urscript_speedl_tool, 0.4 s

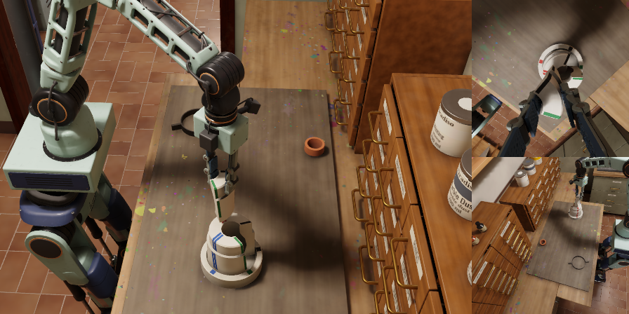R -31 908 864, -1 100 1, 81 2 -58, 33. Base. Camera 1204, 0 70 72, 100 0 0

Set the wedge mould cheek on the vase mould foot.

speedl(in_tool([0.005, 0.148, 0.048, 0.01, 0.01, -0.64]), a=5)
rq_move(253)
set_base([0.000, 0.000, 0.000])
